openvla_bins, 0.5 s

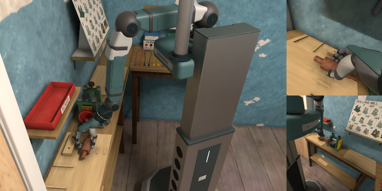R -262 230 1139, -6 97 23, -100 -7 2, 35, tips 15 22 124, 24 72 125, 6 72 125. Base. Camera 890, 2 -81 -58

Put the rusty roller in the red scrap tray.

130 112 116 128 128 128 55 128 128 128 128 128 128 128 128 128 128 128 128
